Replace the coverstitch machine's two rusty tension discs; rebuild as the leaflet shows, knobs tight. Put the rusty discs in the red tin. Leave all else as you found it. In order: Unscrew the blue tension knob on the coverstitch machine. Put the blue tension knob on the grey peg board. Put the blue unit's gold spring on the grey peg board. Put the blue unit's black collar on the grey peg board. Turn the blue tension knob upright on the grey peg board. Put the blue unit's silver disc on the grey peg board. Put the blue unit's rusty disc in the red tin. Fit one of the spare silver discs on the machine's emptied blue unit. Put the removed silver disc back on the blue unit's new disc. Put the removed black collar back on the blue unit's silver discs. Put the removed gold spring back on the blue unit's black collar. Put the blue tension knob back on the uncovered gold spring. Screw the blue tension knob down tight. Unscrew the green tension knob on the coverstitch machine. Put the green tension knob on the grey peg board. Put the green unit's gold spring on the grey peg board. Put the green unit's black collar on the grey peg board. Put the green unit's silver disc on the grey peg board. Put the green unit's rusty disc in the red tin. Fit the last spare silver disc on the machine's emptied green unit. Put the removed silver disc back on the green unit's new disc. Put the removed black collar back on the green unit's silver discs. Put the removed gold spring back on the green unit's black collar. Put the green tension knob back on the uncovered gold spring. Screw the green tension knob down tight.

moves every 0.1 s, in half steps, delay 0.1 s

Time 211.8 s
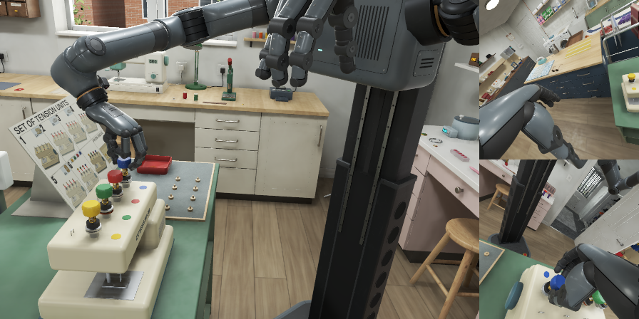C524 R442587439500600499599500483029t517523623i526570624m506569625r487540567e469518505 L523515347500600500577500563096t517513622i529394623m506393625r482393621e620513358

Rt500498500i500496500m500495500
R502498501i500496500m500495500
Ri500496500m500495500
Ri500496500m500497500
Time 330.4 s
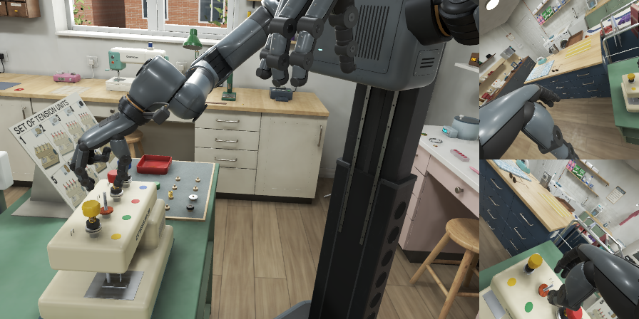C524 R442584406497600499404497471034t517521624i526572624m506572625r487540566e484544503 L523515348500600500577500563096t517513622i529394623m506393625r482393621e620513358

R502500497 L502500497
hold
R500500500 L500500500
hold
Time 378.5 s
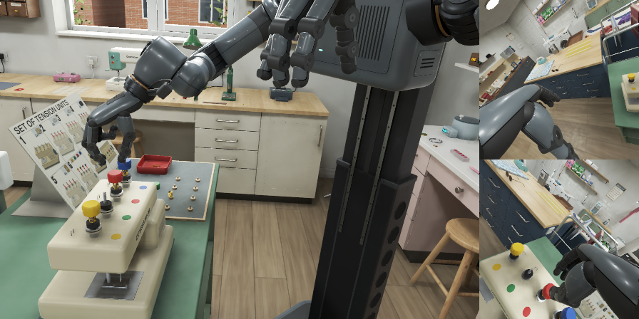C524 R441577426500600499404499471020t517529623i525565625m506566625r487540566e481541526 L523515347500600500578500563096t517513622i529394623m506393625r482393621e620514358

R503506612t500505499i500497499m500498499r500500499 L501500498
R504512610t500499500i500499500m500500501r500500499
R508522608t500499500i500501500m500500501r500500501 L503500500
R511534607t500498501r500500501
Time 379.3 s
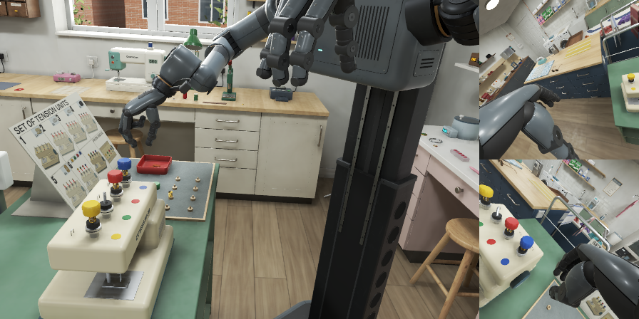C524 R445589471500600499404500471020t517529624i525565624m506565625r487540567e498530566 L523515348500600500578500563096t517513622i529394623m506393625r482393621e620514358

R525580576
R526582574
R527582573e547496530
R527580573e543496525
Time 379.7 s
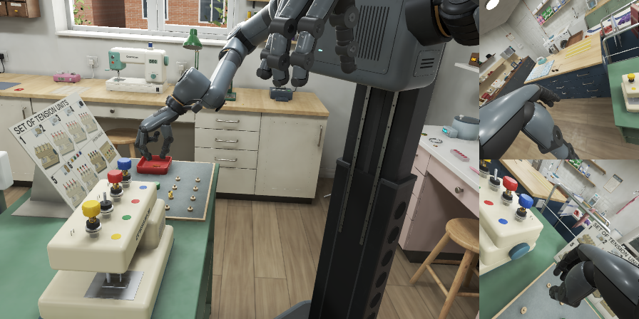C524 R451606487500600499404500471020t517529624i525565624m506565624r487540567e509529575 L523515347500600500577500563096t517513622i529394623m506393625r482393621e620514358

R525580566502500501500
R520582555
R514578536
R510572521
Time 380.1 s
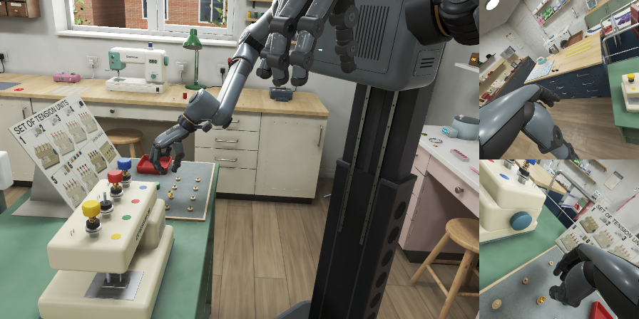C524 R456626501500600500404500471020t517529624i525565624m506565624r487540567e518533576 L523515347500600500577500563096t517513622i529394623m506393625r482393621e620513358

R503558509
R500542503
R500522500
hold
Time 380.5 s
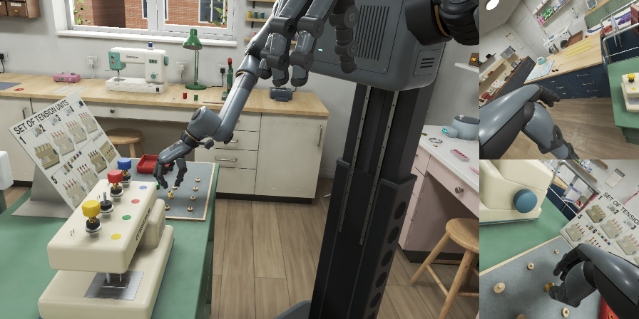C524 R456635502500600500404500471020t517529624i525565624m506565624r487540567e521539573 L523515347500600500577500563096t517513622i529394623m506393625r482393621e620513358

hold
hold
hold
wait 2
R499512502
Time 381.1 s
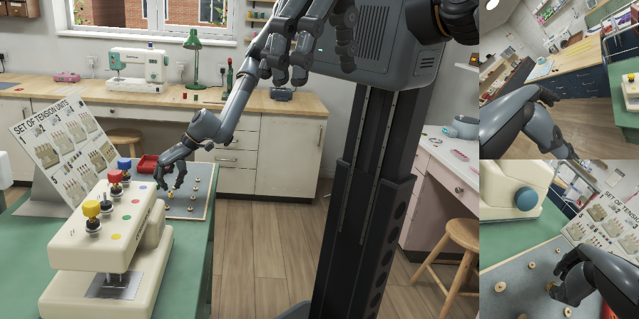C524 R456635502500600500404500471020t517529624i525565624m506565624r487540567e521540573 L523515347500600500577500563096t517513622i529394623m506393625r482393621e620513358

R498526503t500503500i500498500m500498500
R499530504i500499500m500499500e498514489
R499526502t500506498i500498499m500498499r500500498e497512491
R499516502t500500499i500499500m500500501r500500499e500508493
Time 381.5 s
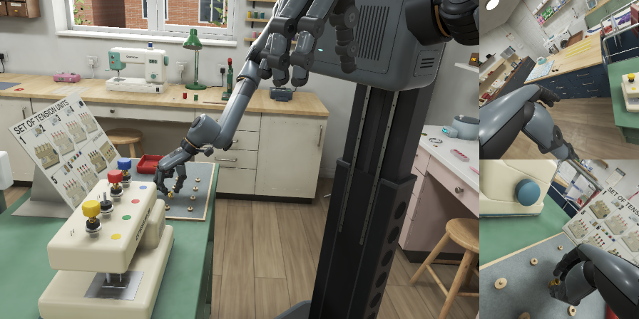C524 R456641502500600500404500471014t517533623i525563624m506564624r487540566e521542571 L523515347500600500577500563096t517513622i529394623m506393625r482393621e620514358

Rt500503499i500499500m500499500e502504497
Rt500504500i500498500m500498500r500500497
Rt500498501i500499500m500498500r500500501
Rt500501501i500497500m500496500
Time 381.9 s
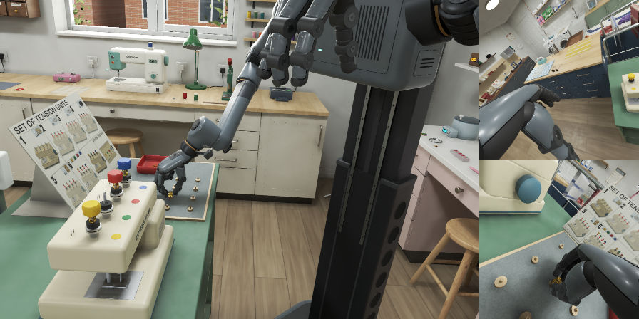C524 R456641502500600500404500471011t517534623i525562624m506562624r487540565e522543571 L523515347500600500577500563096t517513622i529394623m506393625r482393621e620514358

Rt500501501i500497501m500496501
Rt500503500i500496500m500495500
Rt500504500i500495500m500495500
Rt500499500i500499500m500494500
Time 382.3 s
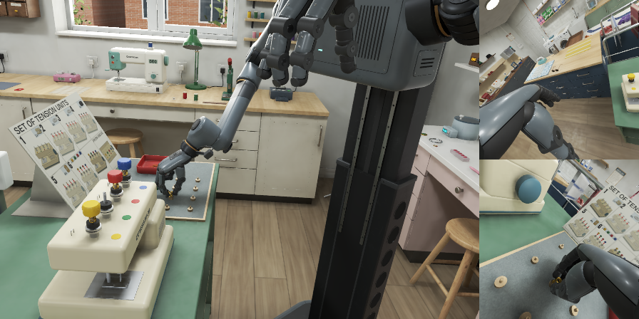C524 R456641502500600500404500471006t517535624i525558625m506557625r487540567e522543571 L523515347500600500577500563096t517513622i529394623m506393625r482393621e620514358

Rt500501500i500499500m500499500
Rt500505499i500498499m500499499r500500499
Rt500508498i500497499r500500497
Rt500505498i500498499
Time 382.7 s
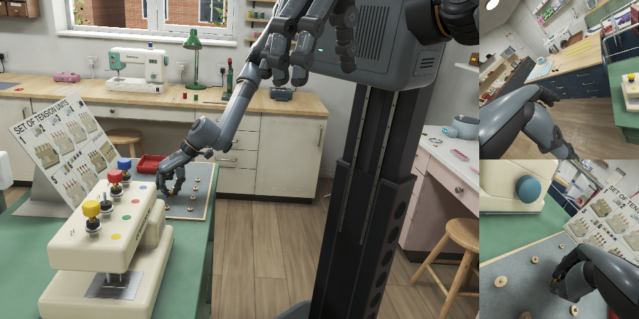C524 R456641503500600500404500471005t517536624i524558625m506556625r487540566e521543571 L523515347500600500577500563096t517513622i529394623m506393625r482393621e620514358

Rt501505499i500497499m500497499r500500497
Rr500500497
hold
R500498500t500505498i500496499r500501498
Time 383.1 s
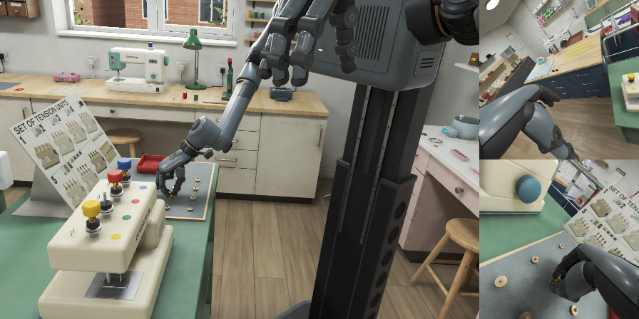C524 R456641502500600500404500471004t517536624i525558625m506556625r487540562e522543571 L523515347500600500577500563096t517513622i529394623m506393625r482393621e620514358

R500488500t500506498r500501498
R500476500
R500464500
R500456500
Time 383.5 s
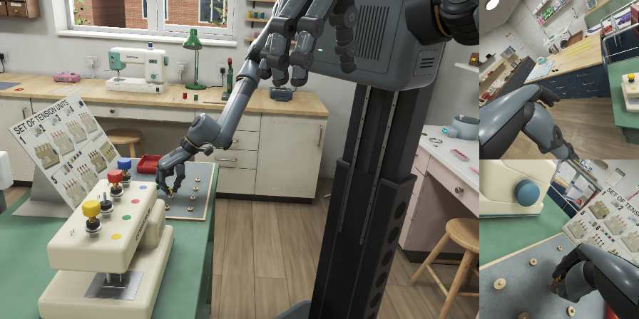C524 R456637502500600500404500471004t517536624i524558625m506556625r487541560e521540573 L523515347500600500577500563096t517513622i529394623m506393625r482393621e620514358

R498438499
R497418493r500501499
R491410474m500497498e464448516
R484410453t500507498e453458501
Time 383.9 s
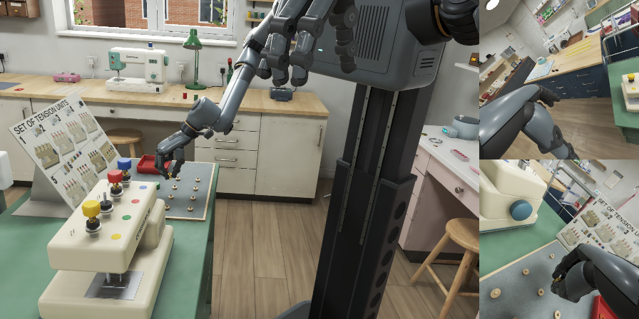C524 R455621500500600500404500471004t517536624i524558625m506556625r487542559e517530578 L523515348500600500578500563096t517513622i529394623m506393625r482393621e620514358

R477414435r500500499
R473420427m500497499
R473422423
R475422424
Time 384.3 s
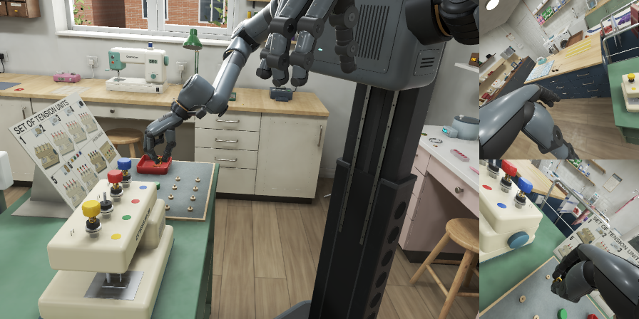C524 R449601483500600500404500471004t517536623i524558625m506556625r487542558e506528573 L523515347500600500577500563096t517513622i529394623m506393625r482393621e620513358

R477422425
R477424425e447508453
R477430418e444514444
R479438412
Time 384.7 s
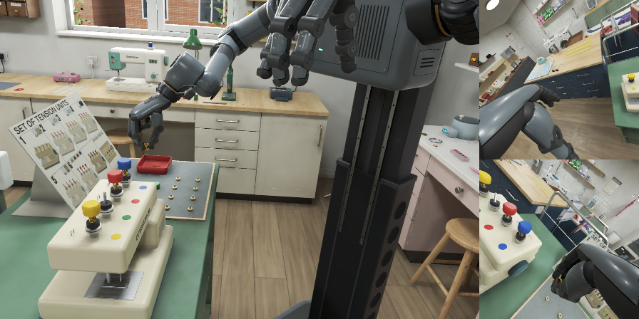C524 R445587469500600500404500471004t517536623i524558625m506556625r487542558e495530563 L523515348500600500577500563096t517513622i529394623m506393625r482393621e620513358

R483448405498500499500
R488458399
R494472393
R497482393
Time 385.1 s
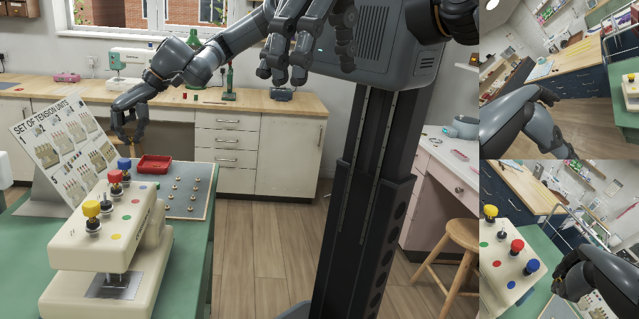C524 R442578448501600500404500471004t517536623i524558625m506556625r487542558e485537544 L523515347500600500577500563096t517513622i529394623m506393625r482393621e620513358

R501490391
R502496392
R503500390e484504394
R502502392
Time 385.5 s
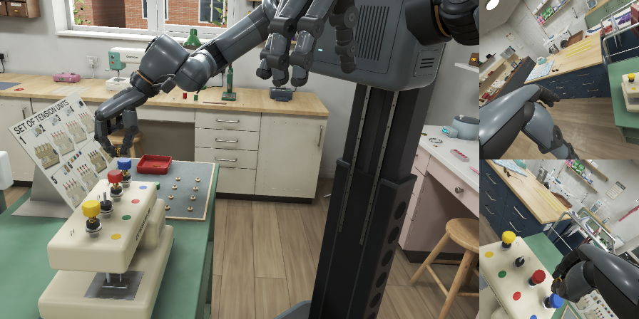C524 R442577424500600500404500471004t517536623i524558625m506556625r487542558e481541521 L523515347500600500577500563096t517513622i529394623m506393625r482393621e620513358

R504508400
R502518416
R502528448
R500532478
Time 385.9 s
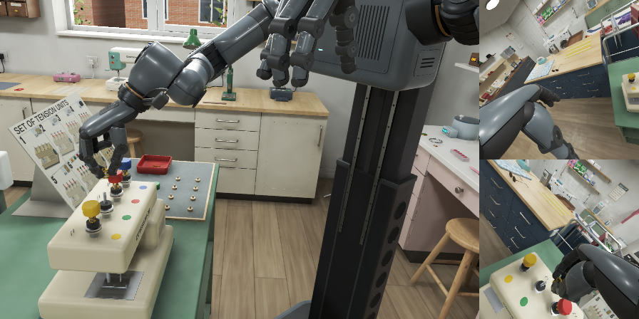C524 R443581405500600500404500471004t517536623i524558625m506556625r487542558e481540503 L523515347500600500577500563096t517513622i529394623m506393625r482393621e620513358

R497522500 L499498504
hold
hold
hold
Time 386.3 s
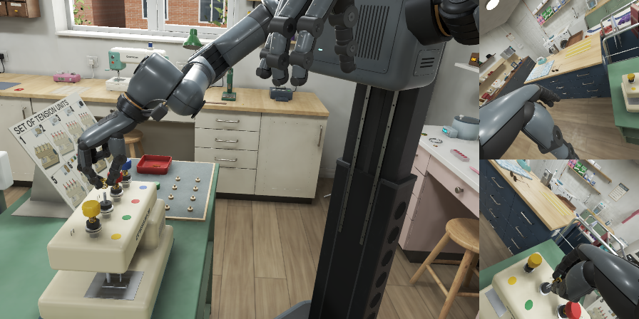C524 R442583406500600500404500471004t517536623i524558625m506556625r487542558e482541503 L523515348500600500577500563096t517513622i529394623m506393625r482393621e620513358

R501502498t502507498 L502500497
hold
L500500500
hold
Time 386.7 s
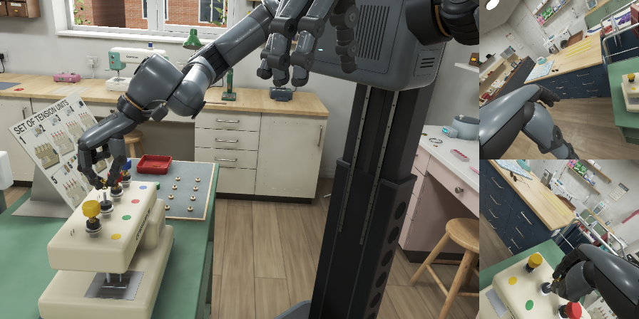C524 R442584406500600500404500471004t518537623i524558625m506556625r487542558e482541503 L523515347500600500578500563096t517513622i529394623m506393625r482393621e620513358

hold
R500498500
hold
hold
R498508499
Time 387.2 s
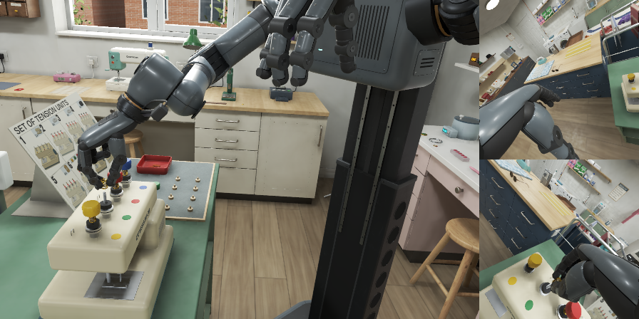C524 R442583406500600500404500471004t518537623i524558625m506556624r487542558e482541503 L523515347500600500577500563096t517513622i529394623m506393625r482393621e620513358

R498514499
R498516499t500507498
R500514500
R500508500
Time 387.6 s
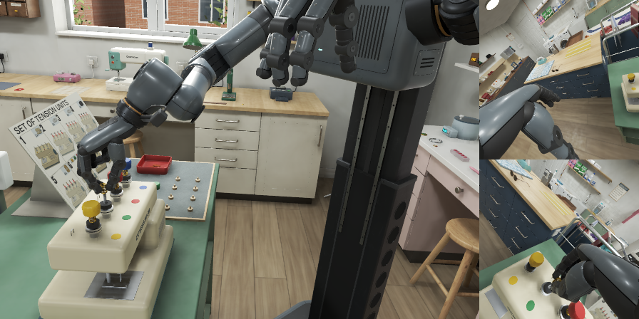C524 R442586405500600500404500471003t517537623i524558625m506556625r487542558e483542503 L523515347500600500577500563096t517513622i529394623m506393625r482393621e620513358

hold
hold
hold
R500512500
R500522500
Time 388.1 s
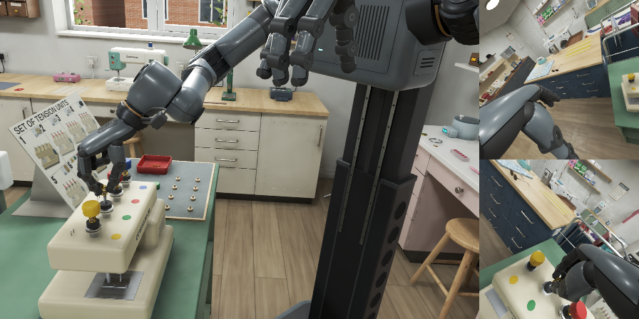C524 R442588405500600500404500471003t517537623i524558625m506556625r487542558e483542502 L523515347500600500577500563096t517513622i529394623m506393625r482393621e620513358

R502526501
R500520500t500505499i500497499m500498499
R500512500t500502500i500499500m500499500
Rt500499500i500501500m500501500
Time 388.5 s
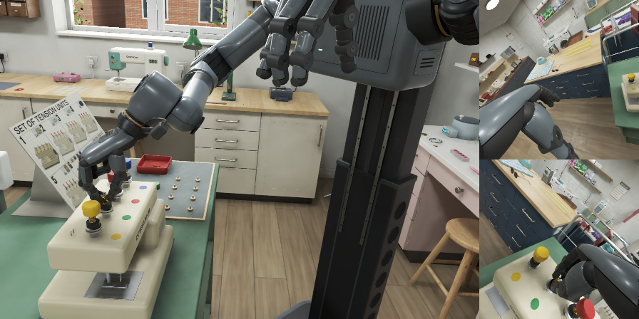C524 R442592405500600499404500471004t517536624i524558625m506556625r487542558e484544502 L523515347500600500577500563096t517513622i529394623m506393625r482393621e620513358

Ri500502500
Rt500498500i500502500m500502500
Rt500498500i500503500m500503500
Rt500494500i501505500m500508500r500500501
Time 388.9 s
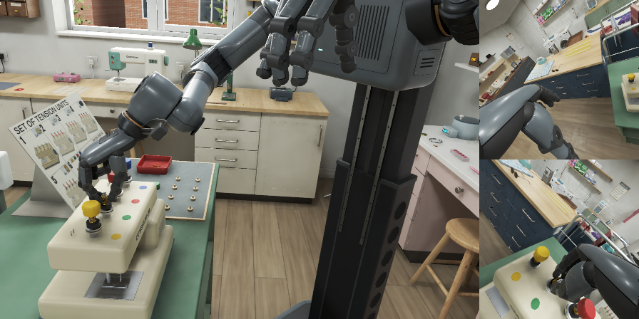C524 R442592405500600499404500471009t517534624i525561625m506558625r487542558e484544502 L523515347500600500577500563096t517513622i529394623m506393625r482393621e620513358

Rt500494500i501506500m500508500r500499504
Rt500495500r500499505
Ri500502500r500499505
Rr500499505
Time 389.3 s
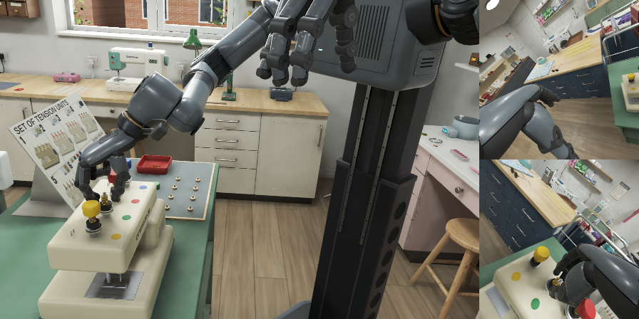C524 R442592405500600499404500471021t517528624i525566625m506566625r487541564e484544502 L523515347500600500577500563096t517513622i529394623m506393625r482393621e620513358

hold
hold
hold
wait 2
R500486500e492490501
